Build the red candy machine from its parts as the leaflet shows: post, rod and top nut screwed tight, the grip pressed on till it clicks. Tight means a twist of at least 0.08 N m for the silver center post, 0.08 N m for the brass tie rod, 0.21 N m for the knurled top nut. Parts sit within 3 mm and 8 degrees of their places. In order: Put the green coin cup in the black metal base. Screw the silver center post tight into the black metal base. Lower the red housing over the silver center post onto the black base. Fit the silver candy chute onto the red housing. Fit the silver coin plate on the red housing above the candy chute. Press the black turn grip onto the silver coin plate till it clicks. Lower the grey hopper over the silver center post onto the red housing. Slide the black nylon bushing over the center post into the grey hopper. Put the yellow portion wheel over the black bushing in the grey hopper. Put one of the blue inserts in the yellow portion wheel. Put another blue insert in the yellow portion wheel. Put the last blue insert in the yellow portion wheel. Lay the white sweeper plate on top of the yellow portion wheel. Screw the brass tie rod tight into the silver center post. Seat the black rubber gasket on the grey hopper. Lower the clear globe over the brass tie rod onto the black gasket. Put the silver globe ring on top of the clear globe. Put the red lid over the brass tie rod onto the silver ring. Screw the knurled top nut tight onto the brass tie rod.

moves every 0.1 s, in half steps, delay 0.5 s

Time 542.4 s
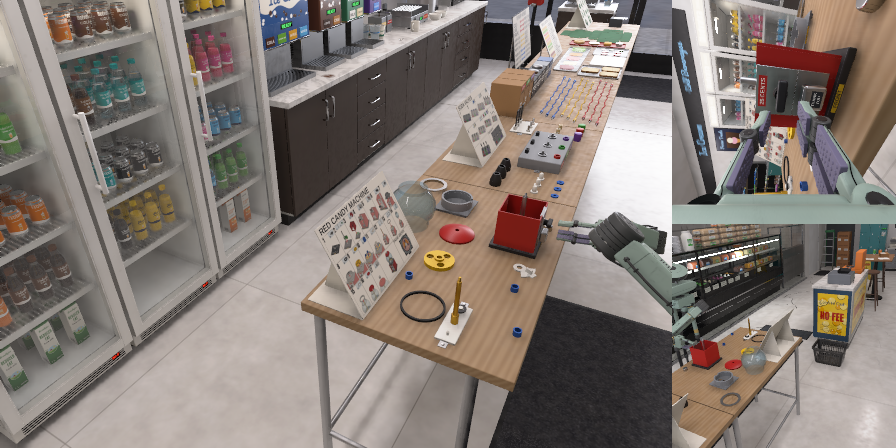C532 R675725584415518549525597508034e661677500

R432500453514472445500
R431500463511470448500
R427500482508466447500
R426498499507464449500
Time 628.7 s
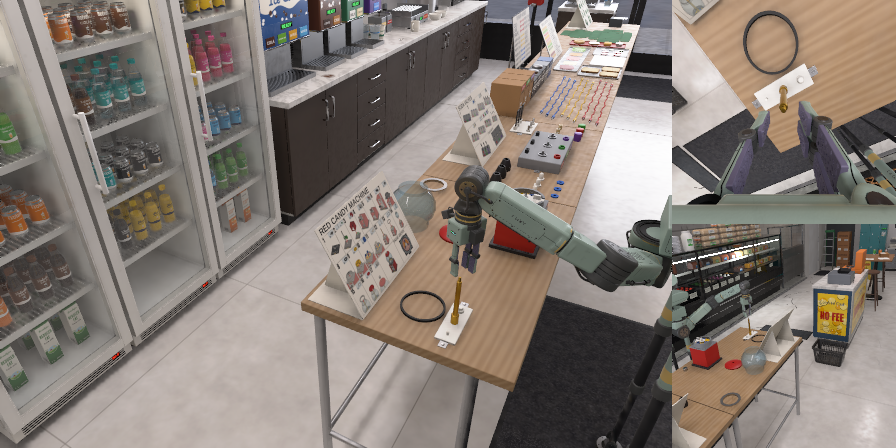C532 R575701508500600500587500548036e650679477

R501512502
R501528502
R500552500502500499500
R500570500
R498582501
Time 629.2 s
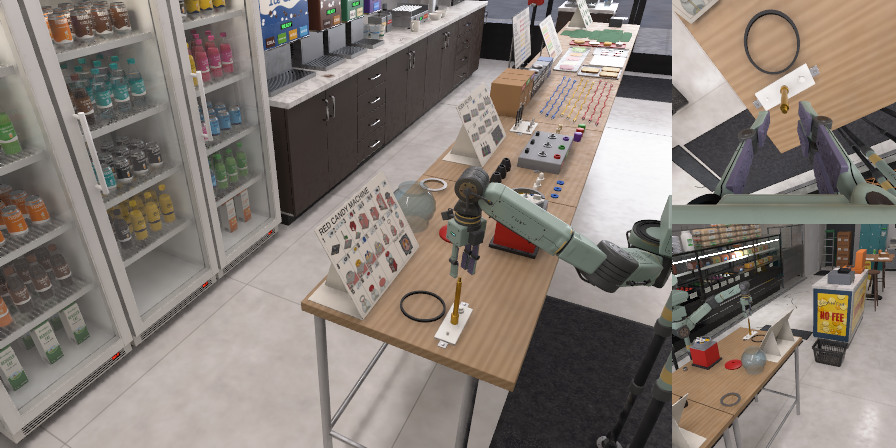C532 R575701508500600500587500549036e650679477

R500586500
R500578500
R500562500e507520483
R500540500e510500491
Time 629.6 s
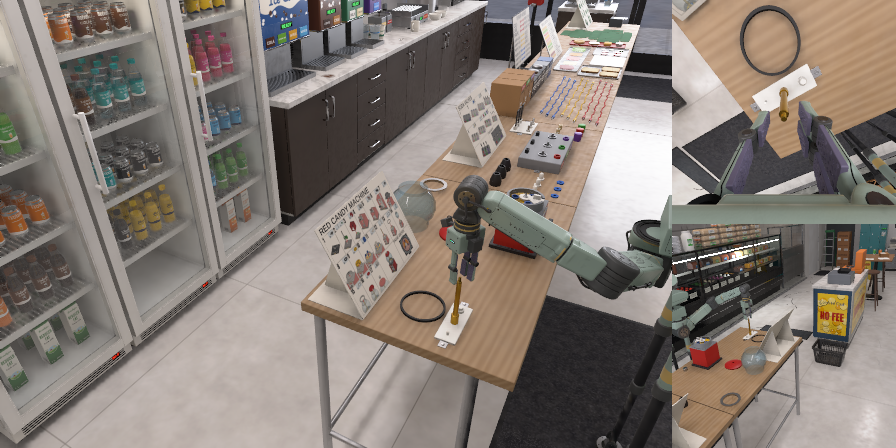C532 R575714508500600500587500549036e650684473

R500522500e511492494
Re504494499
R500500500
hold
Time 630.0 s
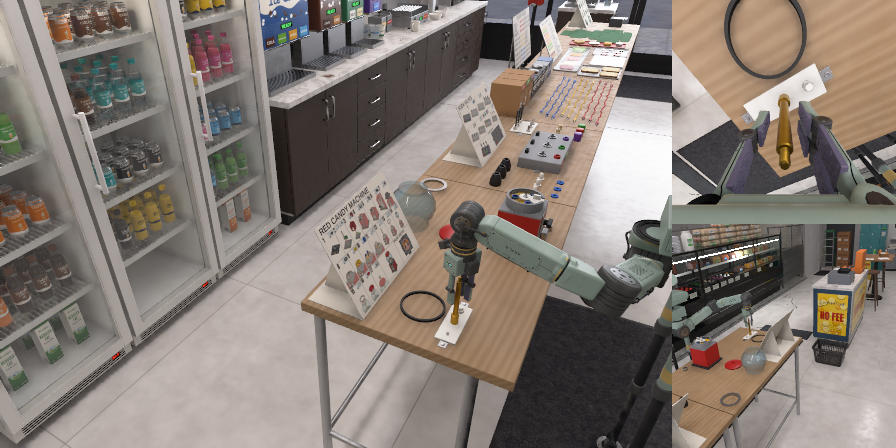C532 R575729509500600500587500549036e651692468

R500500500500500500464
hold
hold
hold
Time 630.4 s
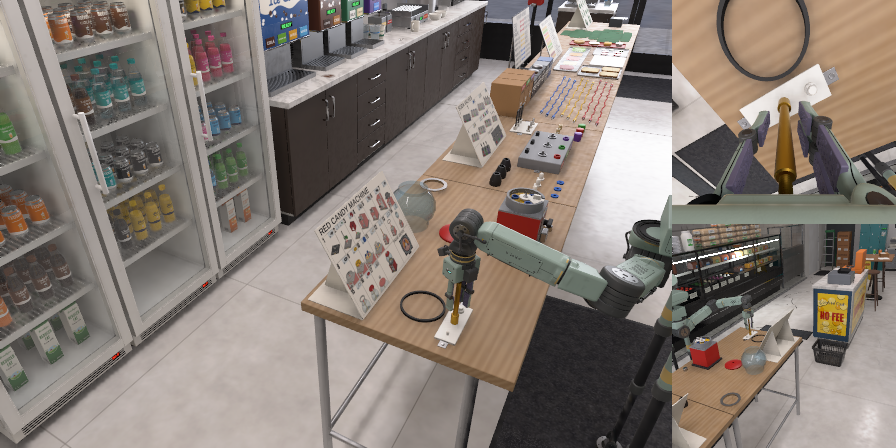C532 R574730509500600501587500549036e652690468

hold
hold
hold
hold
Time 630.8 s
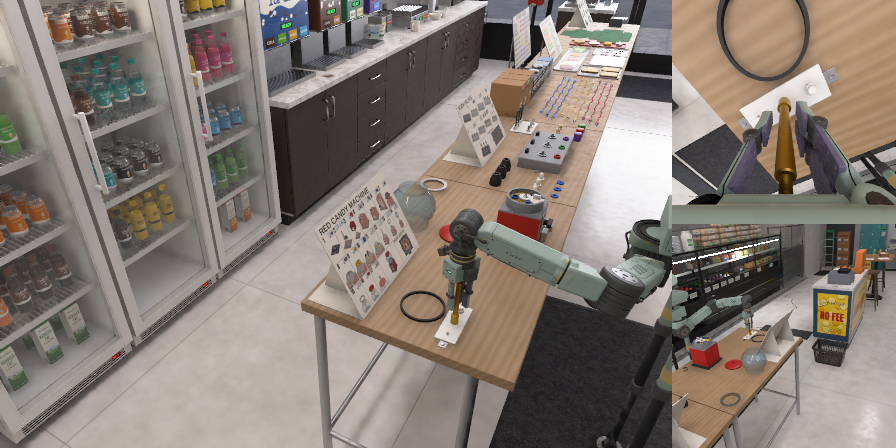C532 R574730509500600501587500549021e652690468

hold
hold
R500492500
R503480501
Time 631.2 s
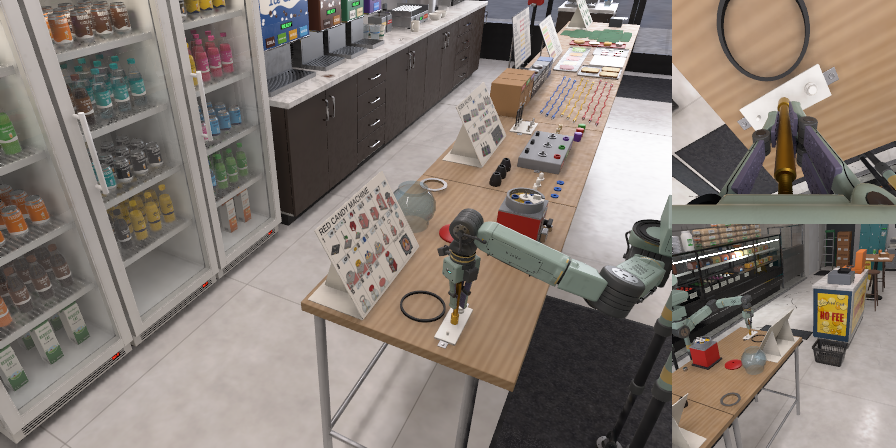C532 R574730509500600501587500549012e652690468

R513464508500494500500
R527452519500488500500
R550452537500478500500
R569454551500470500500
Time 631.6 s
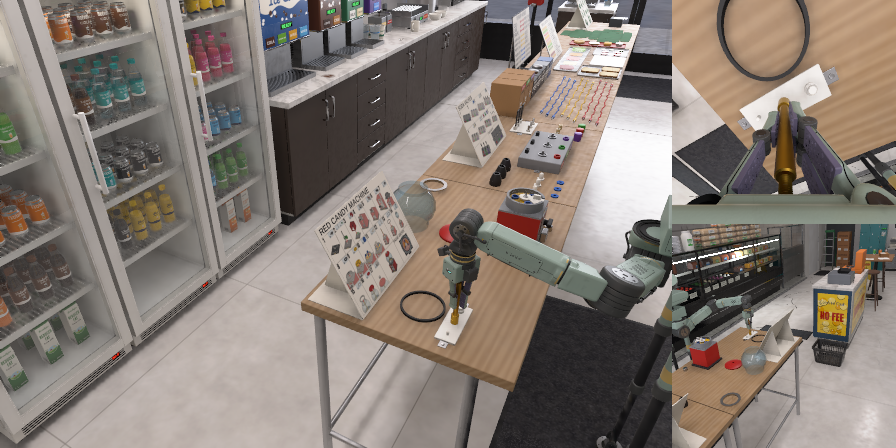C532 R574730509500600501587500549012e652690468

R585462561500466500500
R587466562501464497500e523480493
R585470561501464497500e511496494
R577474557501468497500e503502497
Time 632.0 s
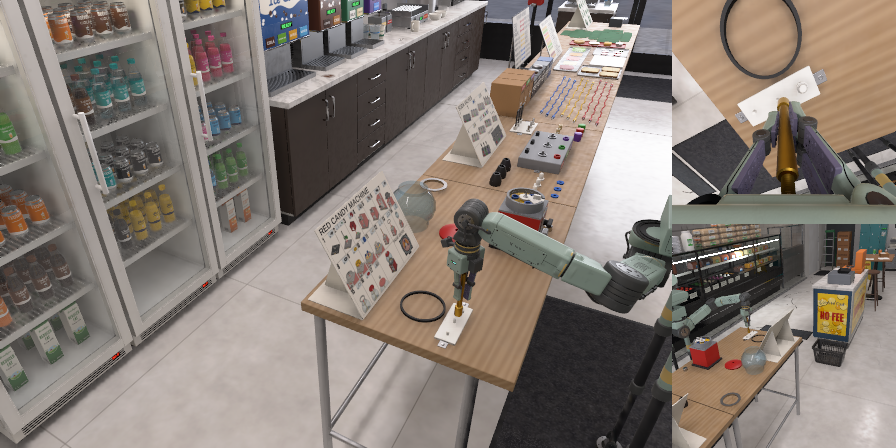C532 R580722512500600500583500556012e655685468

R560480544501474497500e497506499
R541484529499482498500e496504501
R519492513e498500501
hold
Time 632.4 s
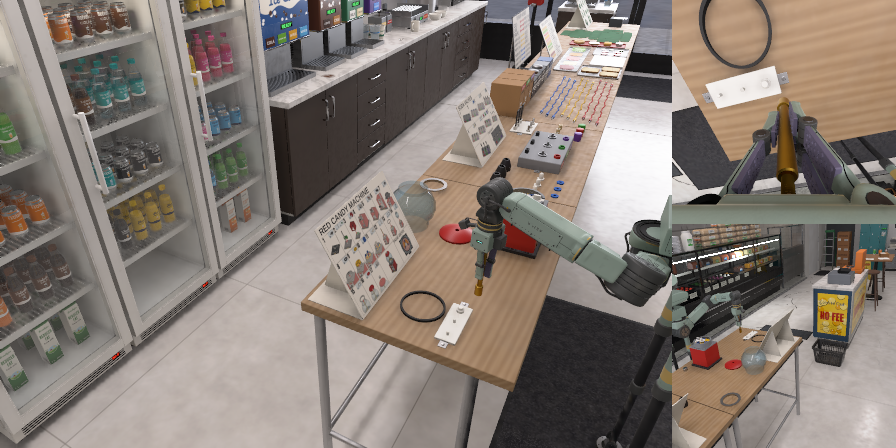C532 R597715525499600500566500575012e660681466

hold
hold
hold
Re491516499
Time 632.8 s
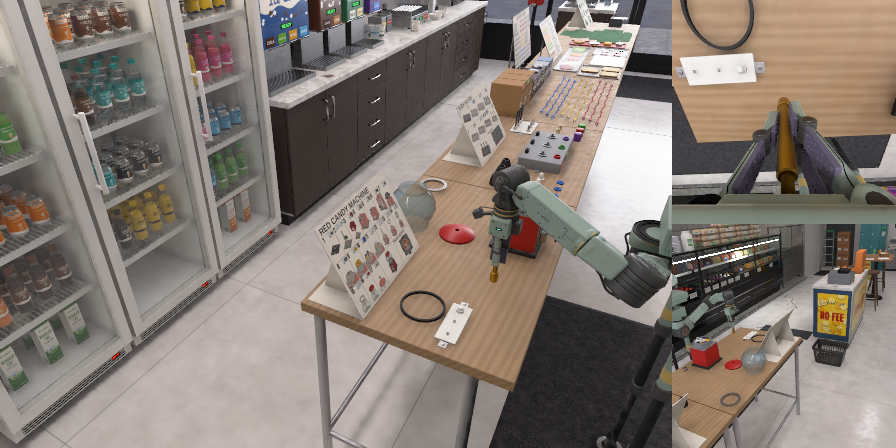C532 R607711532500600500555500583012e660681466

Re483528499
hold
R500498500500500500500
hold
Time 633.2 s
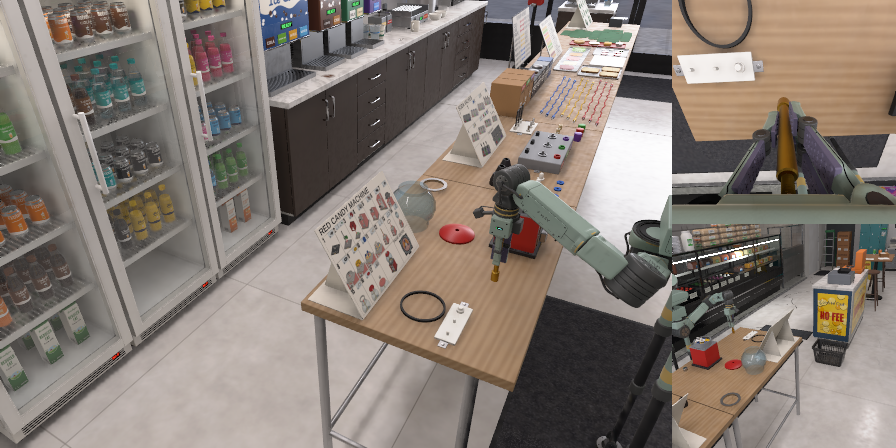C532 R607712532500600500556500583012e660681466

hold
hold
B502500500
B512500500
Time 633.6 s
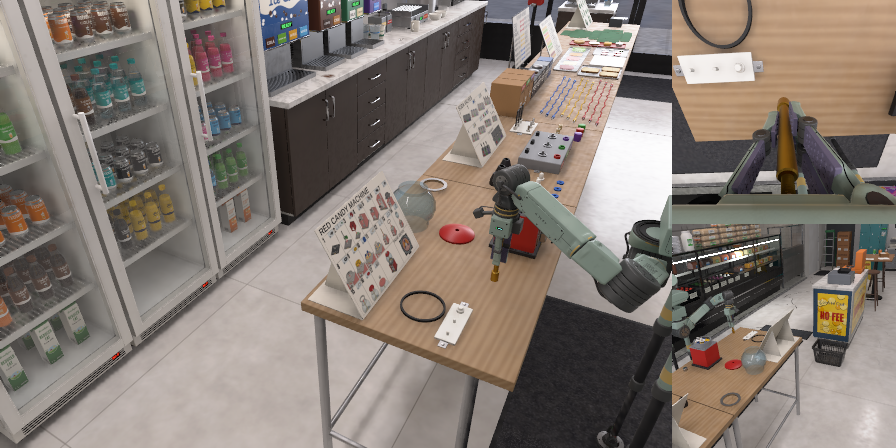C532 R607711532500600500556500583012e657685466

B528500500
B543499500
B554499500
B558499501
B555499501
B548499500
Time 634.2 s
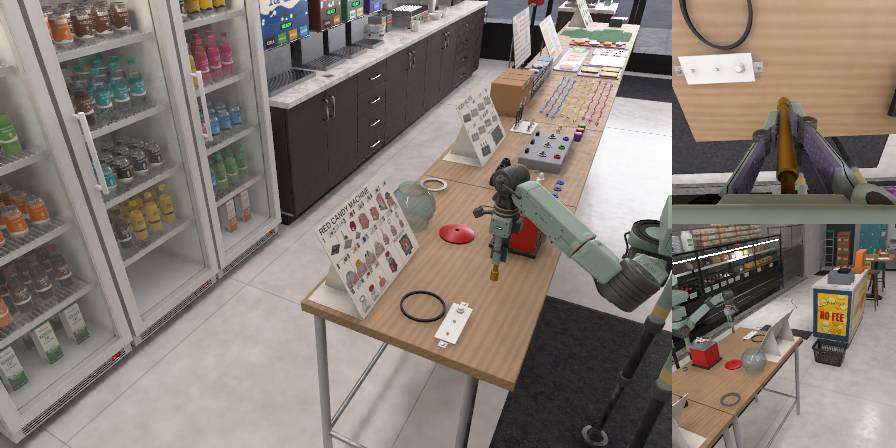C532 R603711534499600500556500583012e653685468

B537500500
B520500500
hold
hold
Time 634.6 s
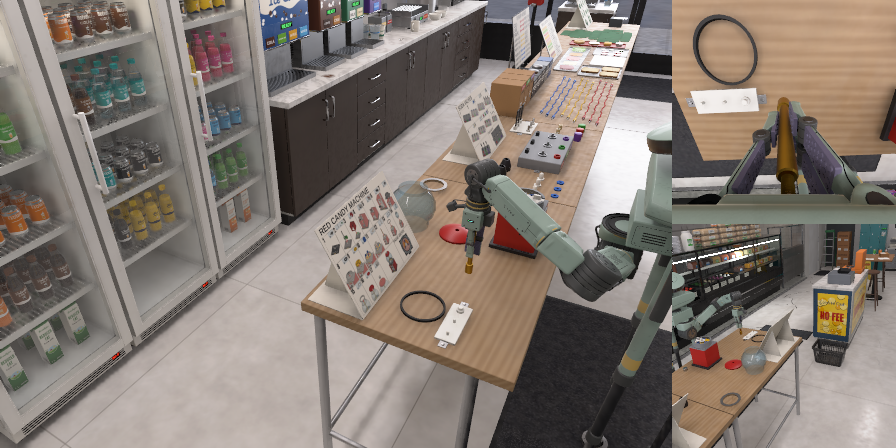C532 R585712545500600500555500583012e634685480

hold
hold
hold
hold
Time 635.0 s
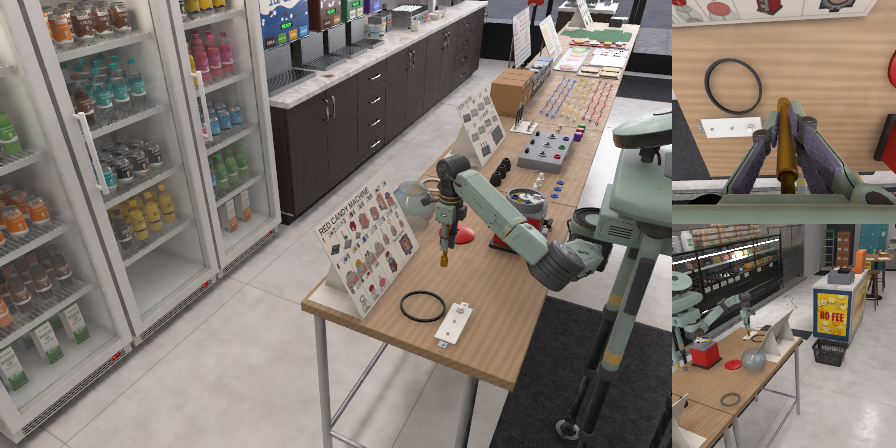C532 R573712552500600500555500583012e624684485

R511492509500496500500
R523484520500490500500
R541470537500480500500
R556460551500474500500e497474518
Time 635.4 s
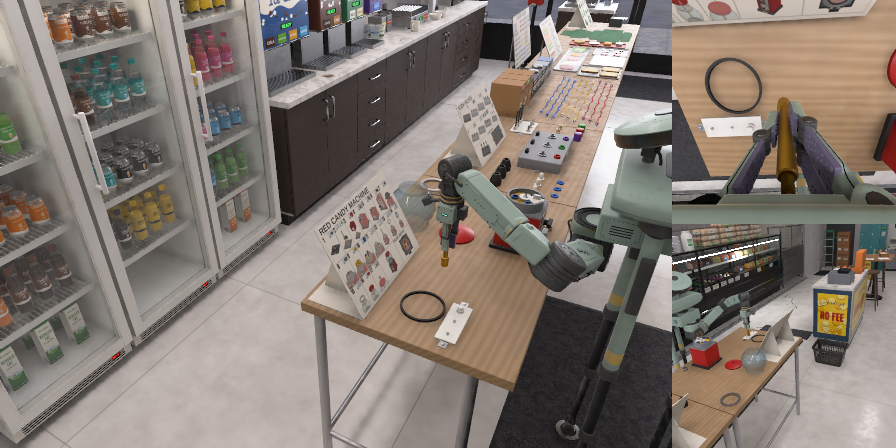C532 R574712551500600500555500583012e625685485

R566456561500470500500e485482526
R568454562500468500500e481482531
R571452563499468498500e476482537
R573452563499468498500e476478542
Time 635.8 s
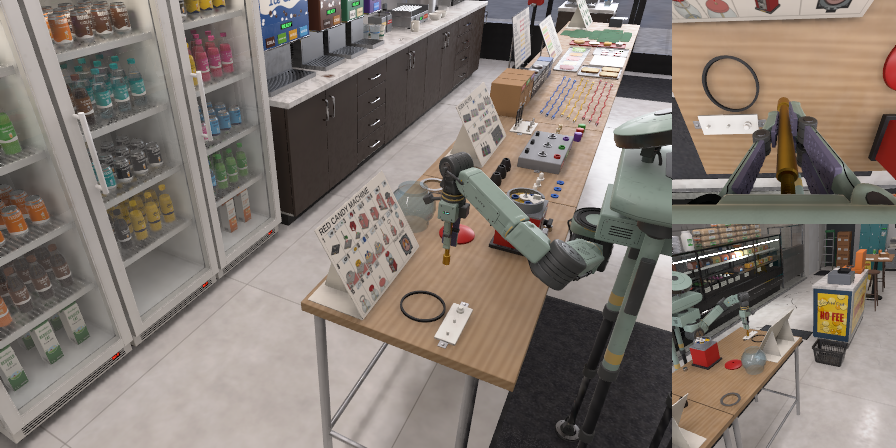C532 R577709554500600500551500586012e626681486

R572452565502466499500e476474548
R572452565502466499500e479470551
R572452565500468500500e484464556
R572452565499468498500e492458559
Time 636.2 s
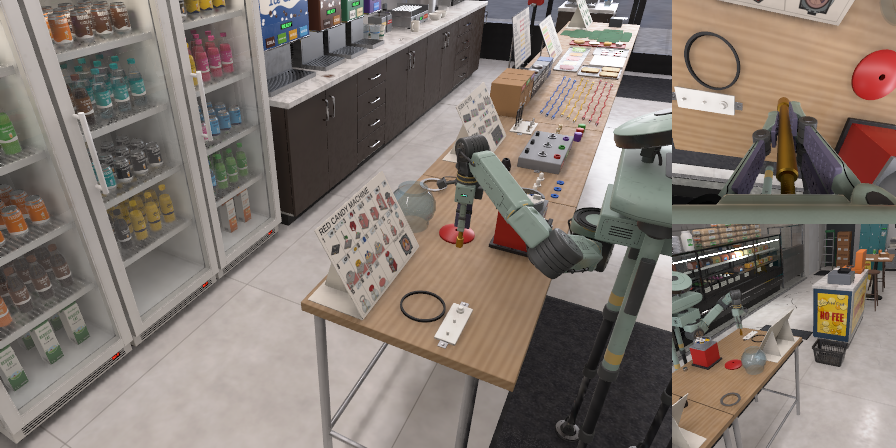C532 R591700567499600500531500595012e622677493

R573452565501466497500e498454559
R575454562502466499500e493464563
R579466556500468500500e478482568
R584480553502468499500e470494571
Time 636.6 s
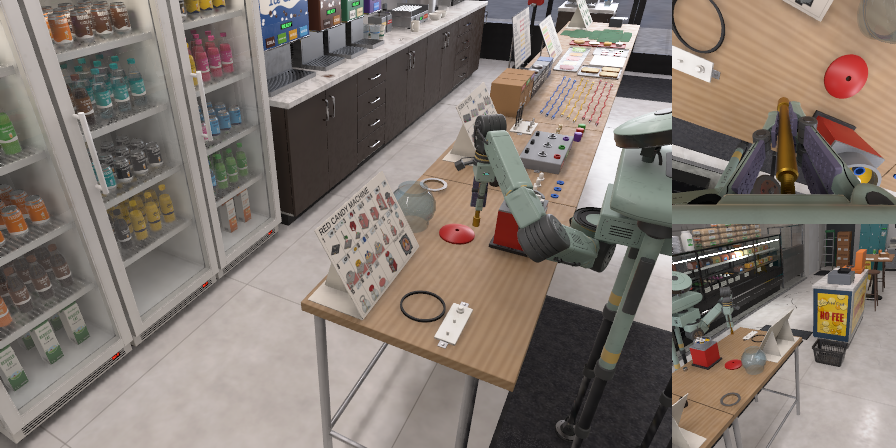C532 R606690580499600500507500600012e618670503

R591490548502466499500e469500573
R594496543501466497500e473502578
R588500537499470498500e477502579
R578502532499474498500e482502575
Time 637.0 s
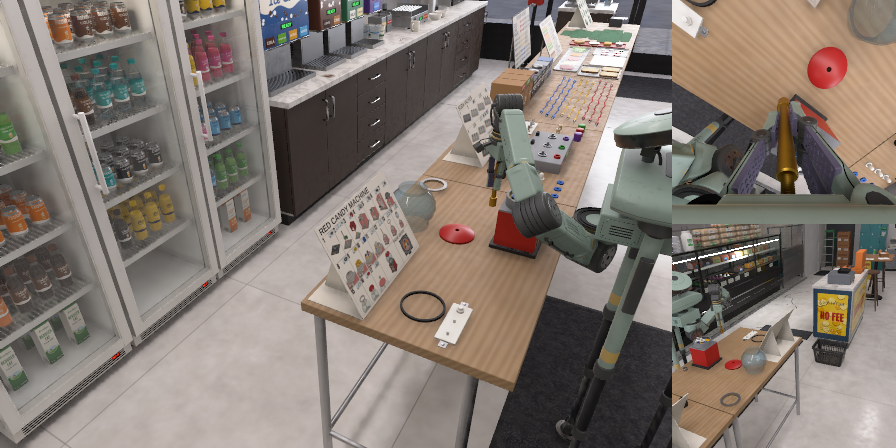C532 R623680595499600500481500598012e616663516

R551504521500482500500e489502552
R526504510500490500500e495502525
R509504503
hold
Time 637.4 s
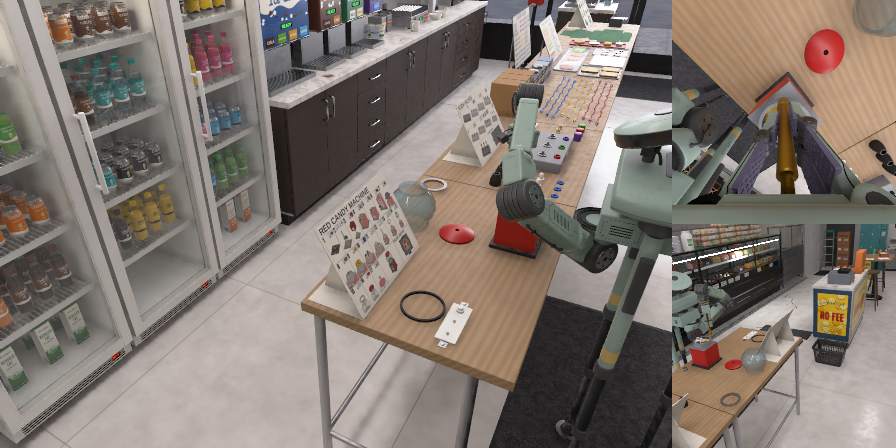C532 R640679603500600500461500592012e611663532

R501500502
hold
R500498500
hold
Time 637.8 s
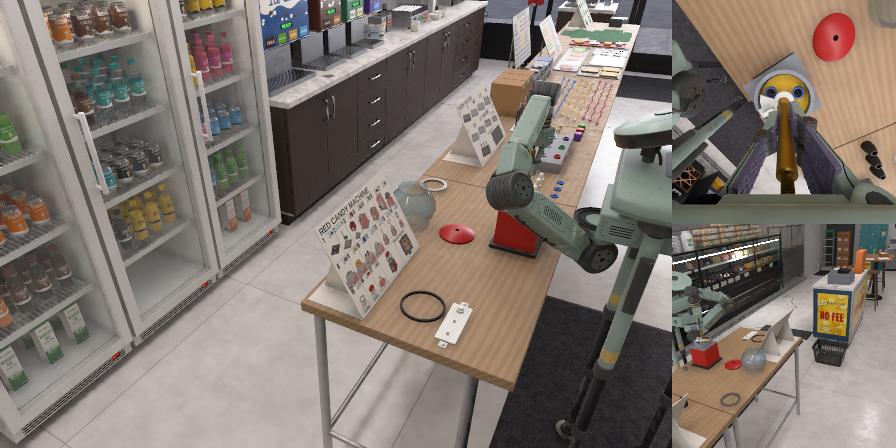C532 R650680607499600500451500587012e609663540

hold
R500502500502500499500
R502506499
R502508499
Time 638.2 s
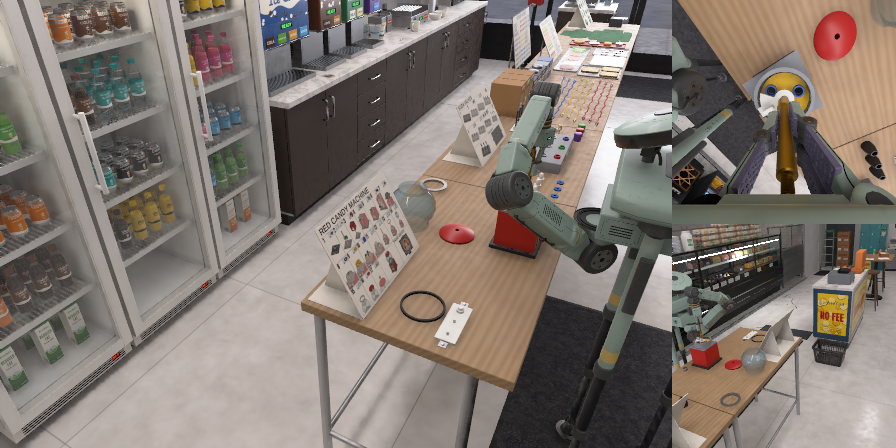C532 R650680608500600500451500587012e609663540

R502510499503500501500
R500510500
hold
R500504500
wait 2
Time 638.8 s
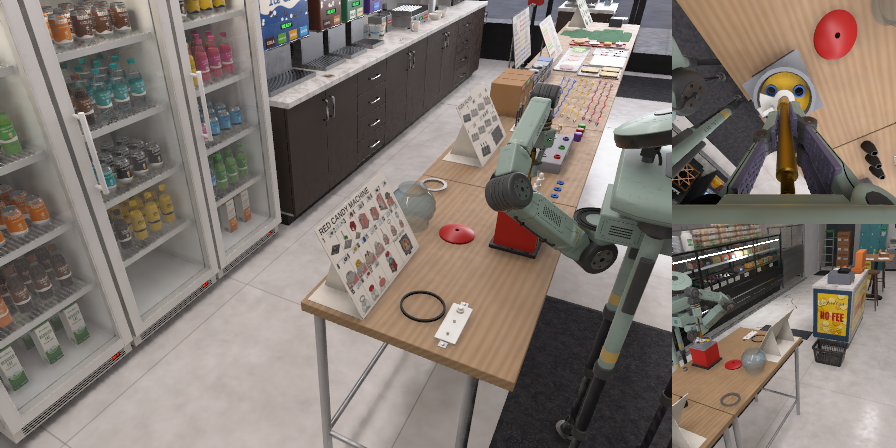C532 R650682608500600501451499587012e609664539

R499504498
R501502497
R502502499
R503502501
R499502504
hold
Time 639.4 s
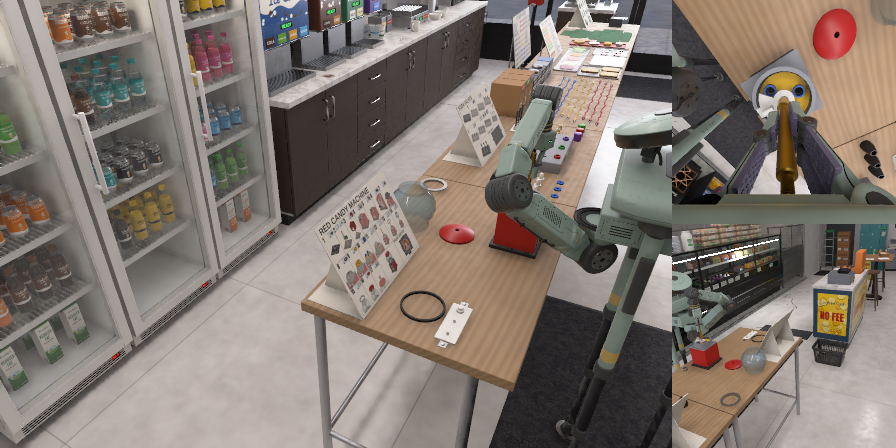C532 R650683607499600502451498587012e609664538

R495502504
R494502502
R496502499
R499500496
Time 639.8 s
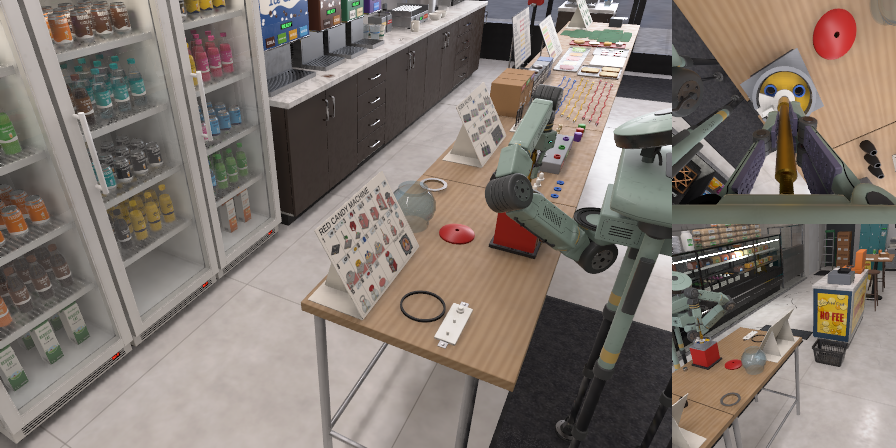C532 R651683607499600502451498587012e609663539

R501498496
R501498496
R503498497
hold
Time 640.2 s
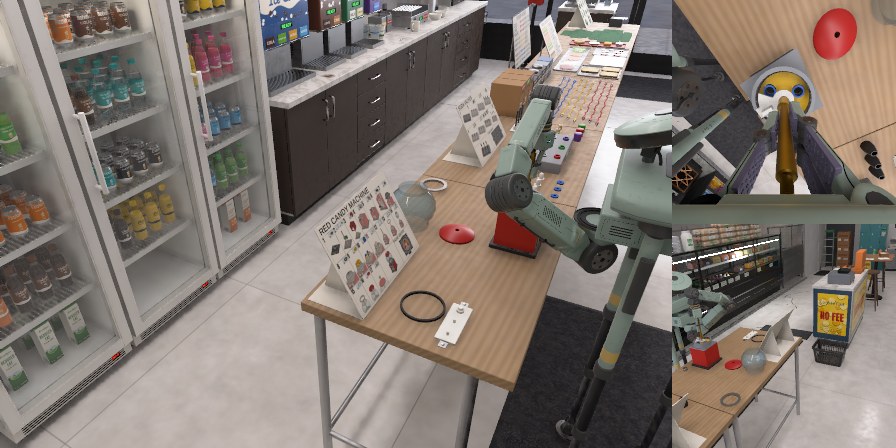C532 R650683608499600502451498587012e609664538

R502498499
R501498502
hold
hold
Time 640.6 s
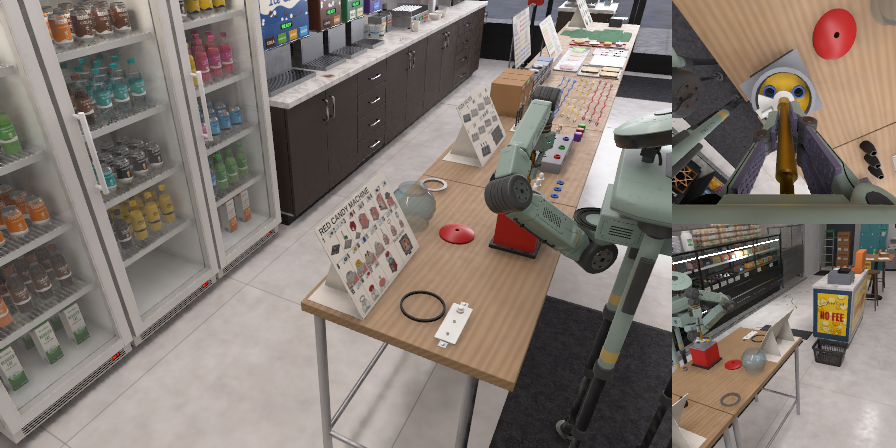C532 R650683607499600502451497587012e608664538

hold
R500500500
R500504500
R500506500
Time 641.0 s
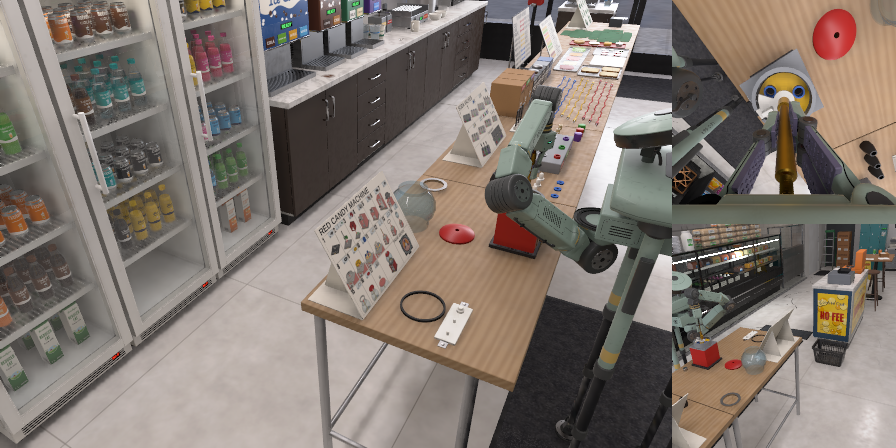C532 R650683607499600502451498587012e609664538

R500506500
hold
R500502500
R501500497
hold
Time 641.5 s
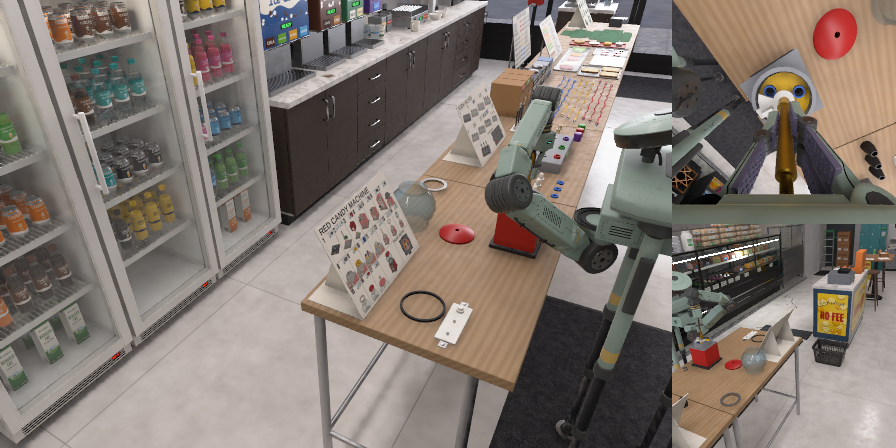C532 R650684608499600502451498587012e608664538

hold
R501500497500544500500
R501500497498588501500e472534538
R501500497498608501500e483522526
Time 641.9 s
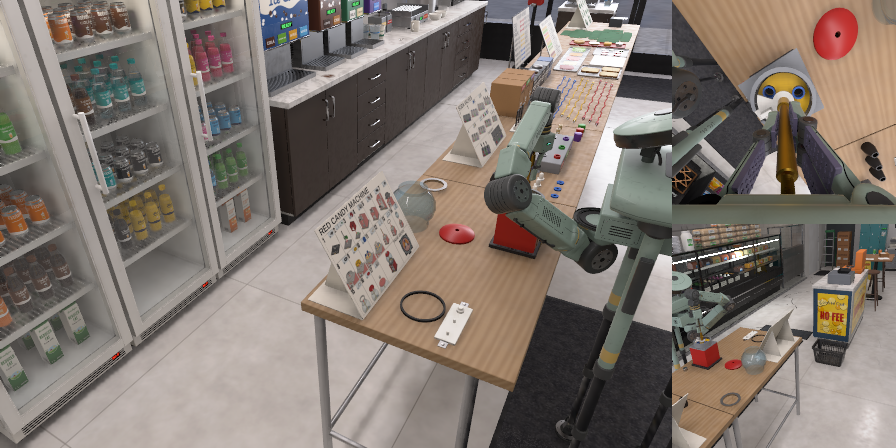C532 R650685608499600502451498587012e608664538

R501500497499612503500e494506508
R501500497499610503500e498500501
R501500497499614503500e500498500
R501500497499612503500e502498499
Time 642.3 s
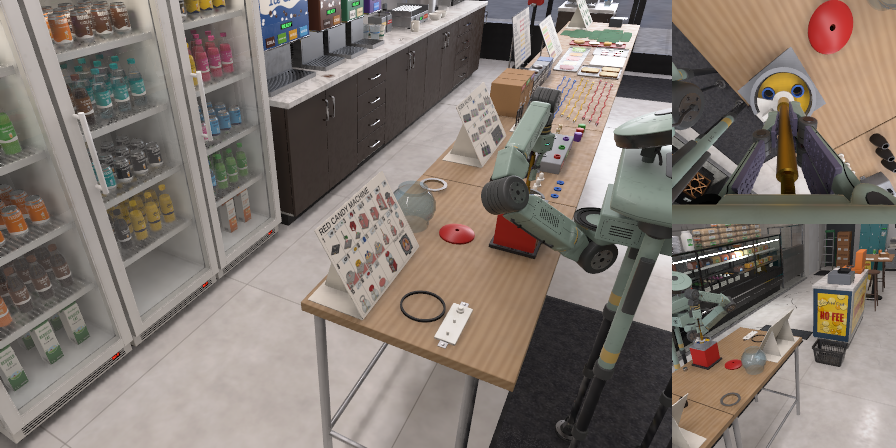C532 R650685608499600502478498597012e605668542

R503500497499614503500e502498499
R503500497499612504500e502500499
R503500497499610504500e500500500
R503500497499614503500e500500500
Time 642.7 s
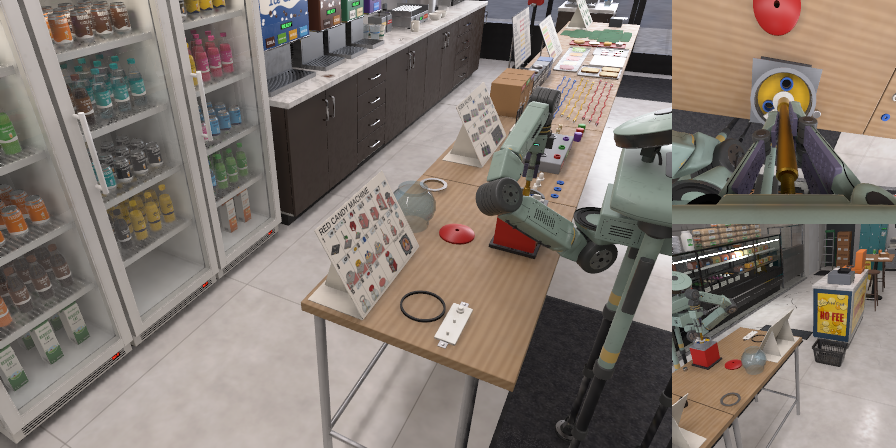C532 R650685608500600502562499578012e604669543

R503500497499612503500e499498498
R503500497499612503500e502498499
R503500497499610503500e500500500
R503500497497610503500e500500500
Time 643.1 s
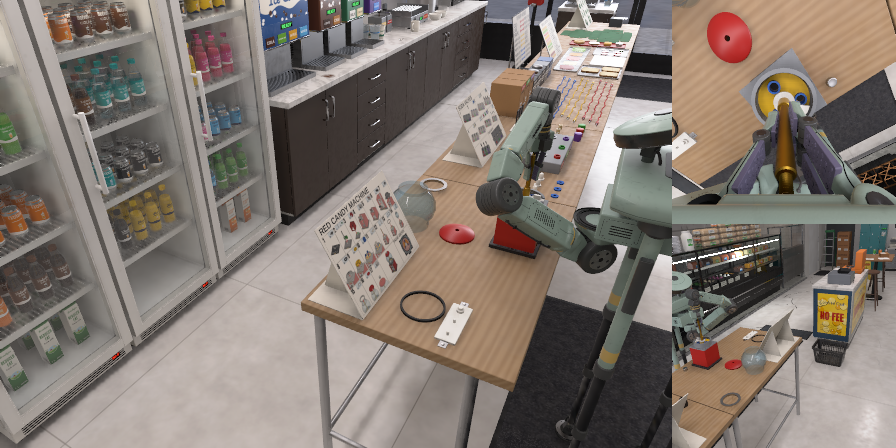C532 R650685608499600502600500510012e605669543

R503500497497614503500e500498500
R503500495499610503500e502498499
R503500495499612503500e501498497
R503500495499612503500e502498499
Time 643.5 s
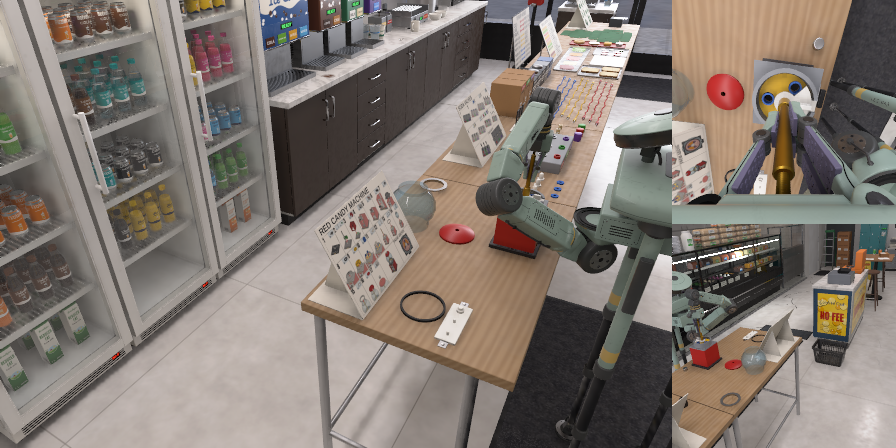C532 R650685608500600503583502444012e604669543

R503500495499612503500e502498499
R501498496499612503500e502498499
R501498496499614503500e502498499
R501498496499614503500e500498500
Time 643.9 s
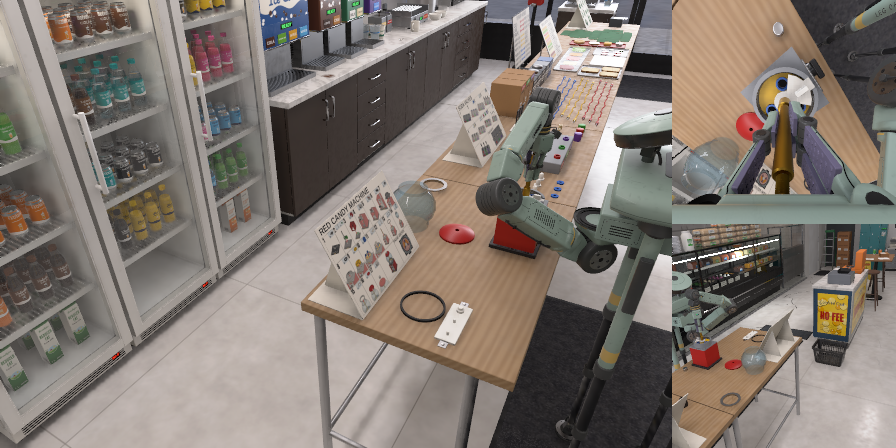C532 R650685608500600502518502402012e604669543

R501498496499612503500e500498500
R501498496499610503500e502498499
R501498497499610503500e502498499
R501498497499610503500e502496499
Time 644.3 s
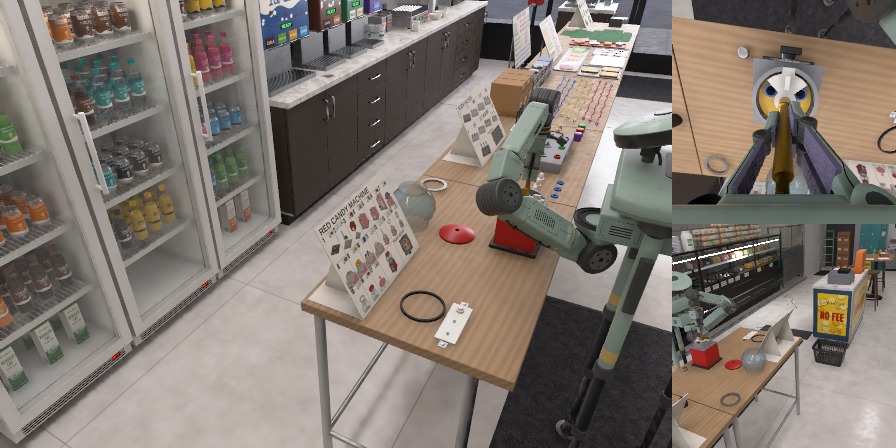C532 R650685608500600502441502419012e604669543

R501498497499602504500e502496499
R501498497499568503500e502498499
R501498497499528503500
hold
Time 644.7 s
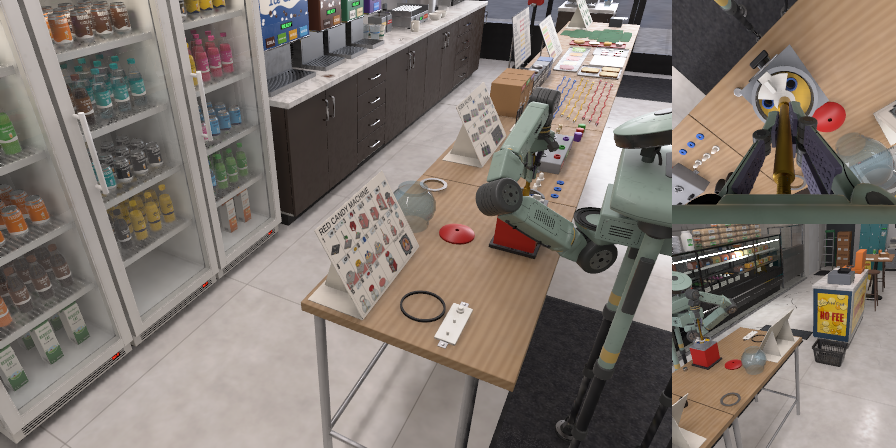C532 R650685608500600502400500494012e604669543

hold
R499500498500500500514
R500500500500494500500
R500500500500456500500e508490491
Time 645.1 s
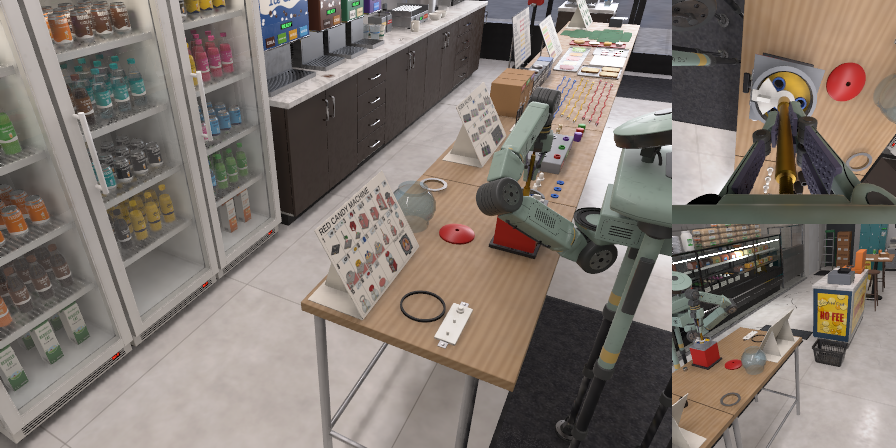C532 R650685608500600502406499534012e605669543

R500500500499416498500
R500500500499396498500e532460456
R502500499499392498500e522474472
R500500500502390499500e508492491
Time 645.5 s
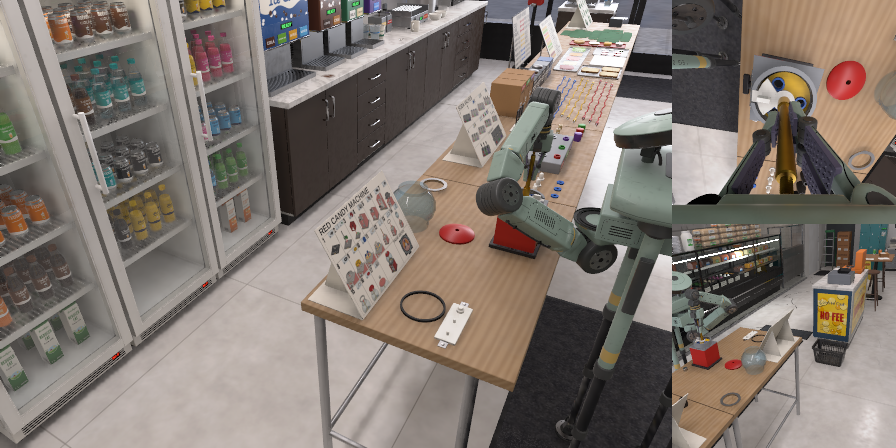C532 R650685608500600502405499533016e605669543

R498500501502390499500e501500497
R500500500501390497500e500500500
R500500500501392497500e500502500
R500500500501390497500e498502501
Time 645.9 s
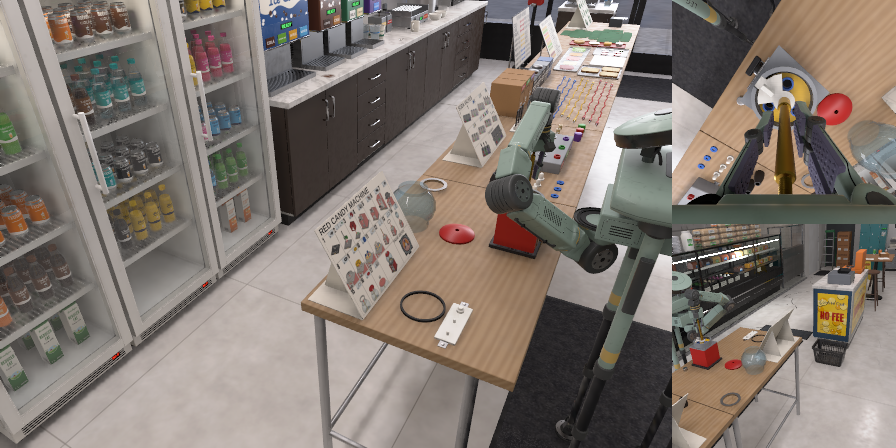C532 R650685608500600501410500456026e610663536

R500500500501390497500e500500500
R500500500501390497500e500500500
R500500500499390498500e500500500
R500500500499388498500e499500503
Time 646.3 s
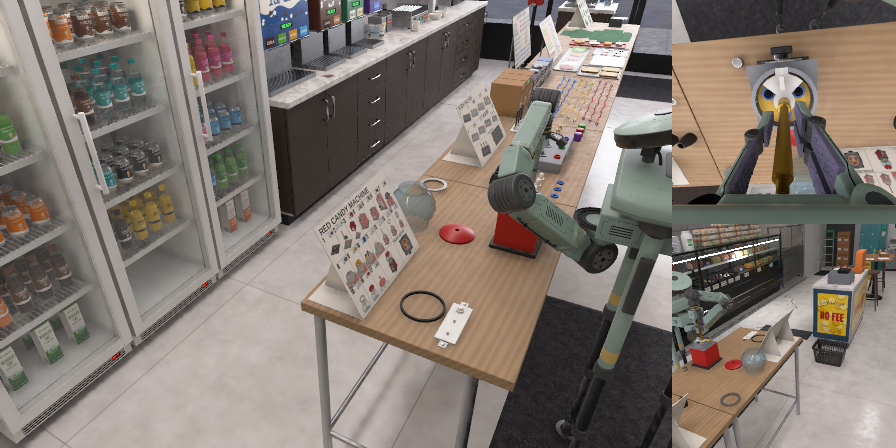C532 R650685608499600502459501409026e610663536

R500500500501390497500e498502501
R500500500501392497500e500502500
R500500500501392497500e500500500
R500500500500390500500e499500503
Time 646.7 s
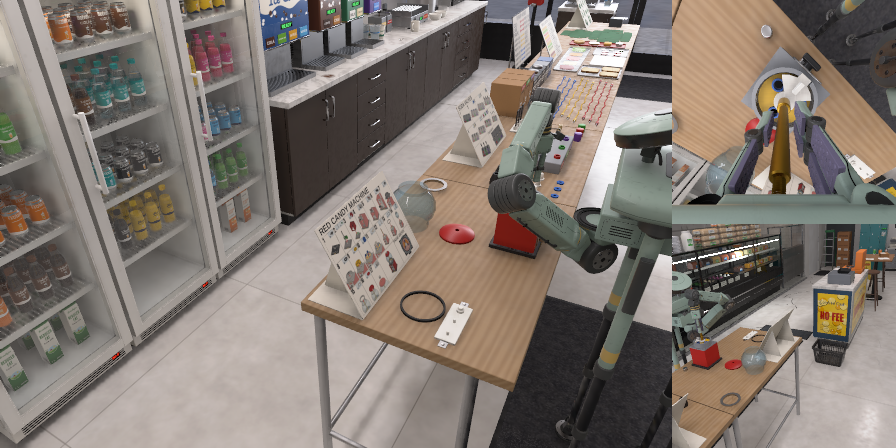C532 R650685608500600501546502411026e610663536

R500500500500388500500e499500503
R500500500501392497500e500500500
R500500500501392497500e499500498
R500500500501390497500e500500500
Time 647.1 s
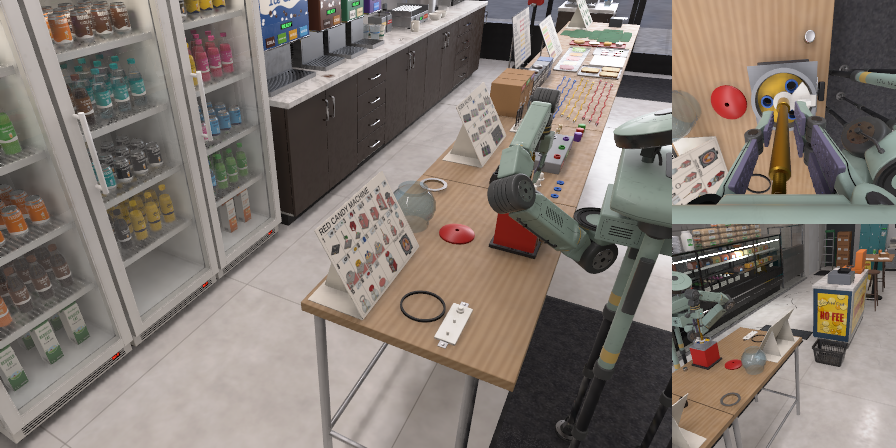C532 R650685608500600502596501471026e610663536

R500500500499390498500e501500502
R500500500499388498500e501500502
R500500500502398499500e500500500
R500500500502434499500e498502501
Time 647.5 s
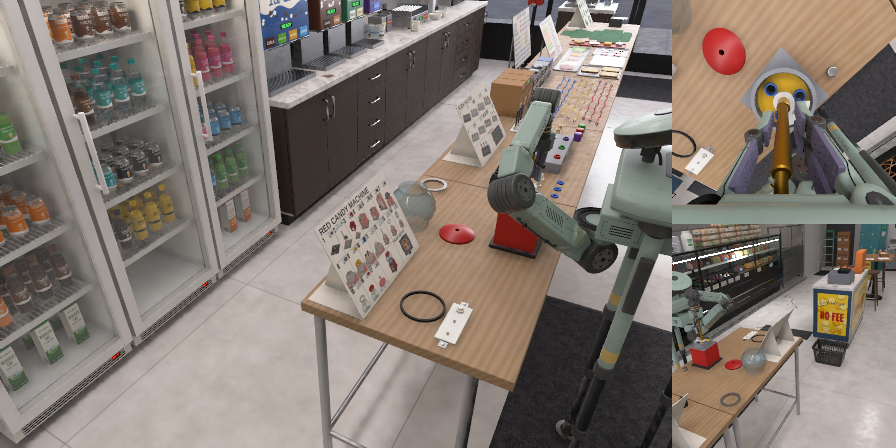C532 R650685608499600502592500539026e610663536

R500500500500474500500
hold
R500500500500500500474
hold
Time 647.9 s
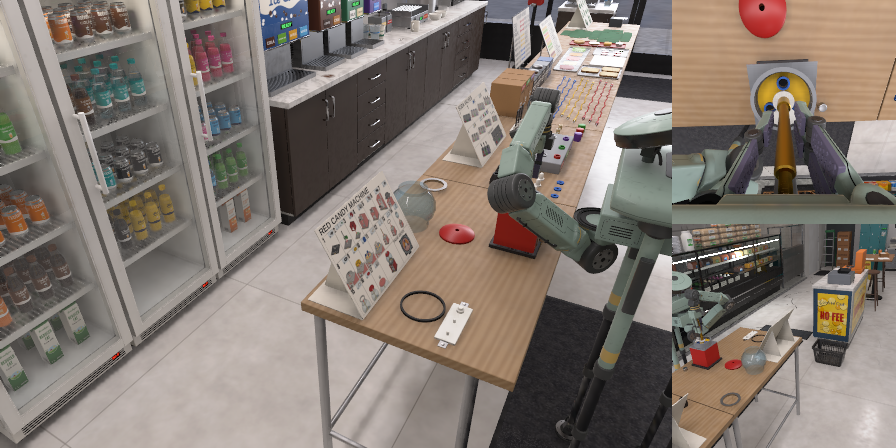C532 R650685608499600502532498595026e610663536

hold
hold
hold
hold
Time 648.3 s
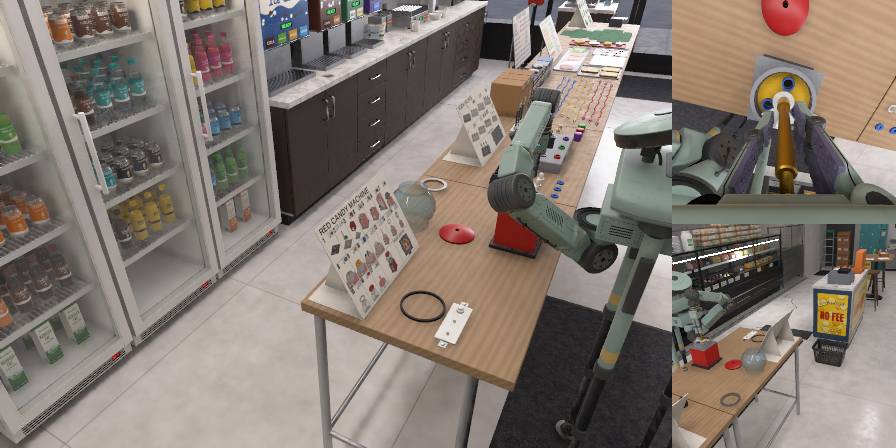C532 R650685608499600502527499596025e610663536

hold
hold
R500500500500508500500
R500500500500544500500
